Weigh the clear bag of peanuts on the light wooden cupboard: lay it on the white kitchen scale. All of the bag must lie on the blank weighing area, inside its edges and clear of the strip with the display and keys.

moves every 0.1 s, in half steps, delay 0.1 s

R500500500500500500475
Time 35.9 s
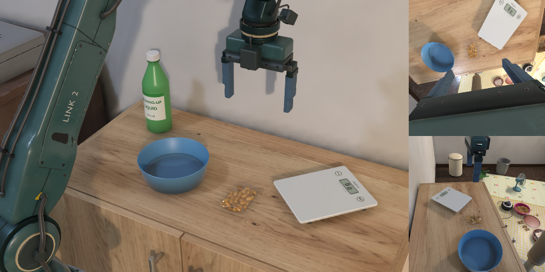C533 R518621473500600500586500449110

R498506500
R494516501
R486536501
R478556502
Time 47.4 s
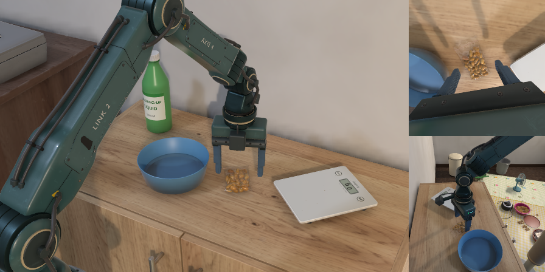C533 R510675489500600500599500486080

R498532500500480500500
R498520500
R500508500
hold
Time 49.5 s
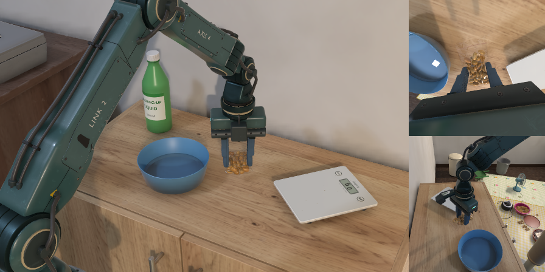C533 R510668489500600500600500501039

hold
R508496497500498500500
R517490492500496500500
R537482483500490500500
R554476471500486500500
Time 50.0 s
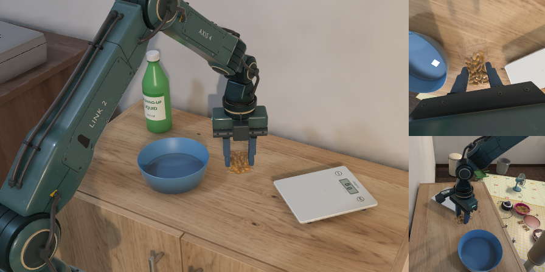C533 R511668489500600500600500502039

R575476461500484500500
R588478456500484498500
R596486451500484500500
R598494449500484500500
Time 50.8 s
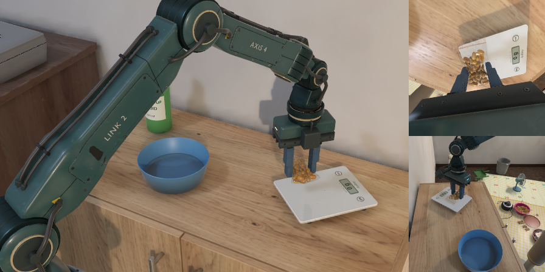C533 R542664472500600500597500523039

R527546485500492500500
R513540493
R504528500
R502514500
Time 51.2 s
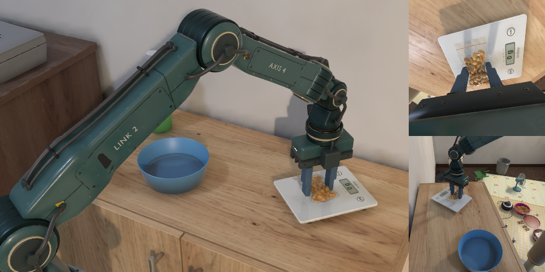C533 R549673468499600500596500528039

R500506500
hold
hold
hold
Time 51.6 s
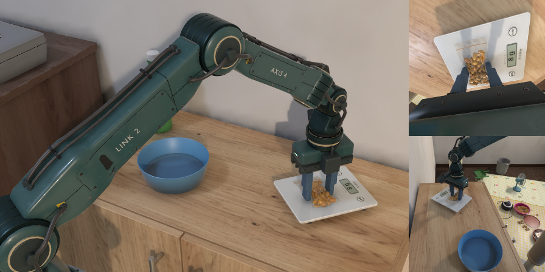C533 R550675468500600500596500528039

R500500500500500500539
hold
hold
hold
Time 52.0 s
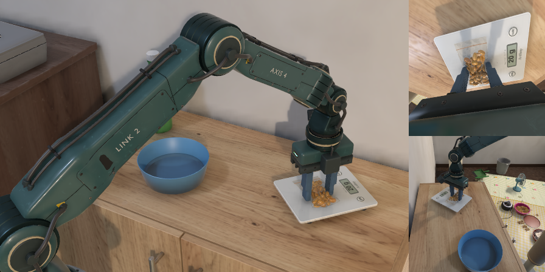C533 R550675468500600500596500528039

hold
hold
R500498500
R500492500
R500482500
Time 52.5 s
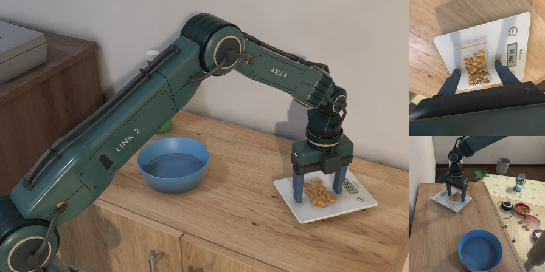C533 R550675468500600500596500528078

R498464500
R496446498
R491426495
R485416487
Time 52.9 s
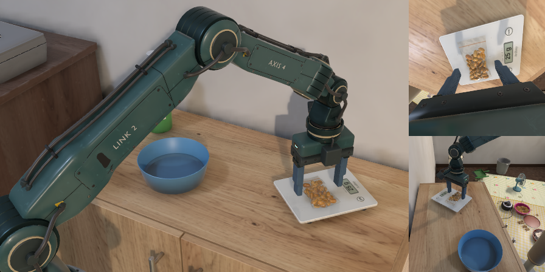C533 R549670468500600500596500528078

R478418484
R476432482
R478456484
R485472487
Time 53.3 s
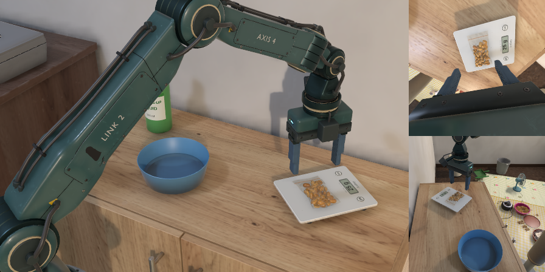C533 R546653465500600501596500528078

hold
R496496498
hold
hold
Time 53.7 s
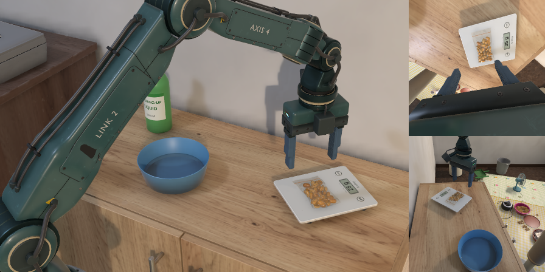C533 R544649464500600500596500528078

hold
hold
hold
hold
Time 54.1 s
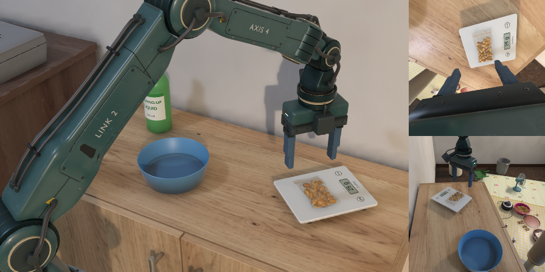C533 R543649464500600500596500528078

hold
hold
hold
hold
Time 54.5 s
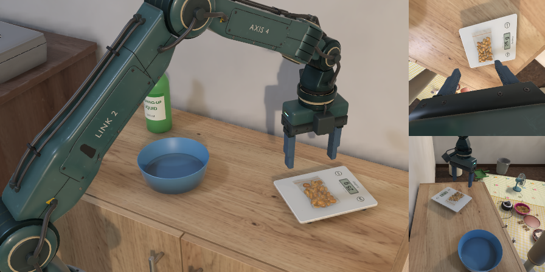C533 R543649464500600500596500528078

done
